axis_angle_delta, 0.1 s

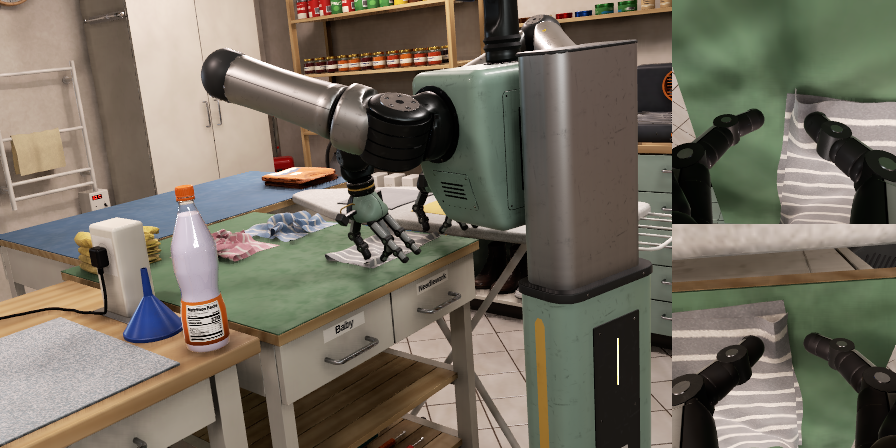R 465 -147 893, -3 13 -99, -97 -26 -1, 29, tips 0 -24 145, 23 103 129, 0 23 146, -23 102 129. L 387 87 893, 3 -14 -99, 97 25 -1, 29, tips 0 24 145, 23 -103 129, 0 -23 146, -23 -102 130. Base. Camera -897 942 1347, 84 -50 -24, -53 -84 -10

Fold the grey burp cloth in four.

right position: 0.0 0.0 0.5; rotation: 0.02 0.05 1.00 1.0; gripper: 3.0; thumb: 0.0 -0.1 0.0; index: 0.0 0.0 0.0; middle: 0.0 0.0 0.0; ring: 0.0 0.0 0.0
left position: -0.1 0.1 0.5; rotation: 0.00 0.06 1.00 0.8; gripper: 3.0; thumb: 0.0 0.1 0.0; index: 0.0 0.0 0.0; middle: 0.0 -0.1 0.0; ring: 0.0 -0.1 -0.1
base: 0.0 0.0 0.0
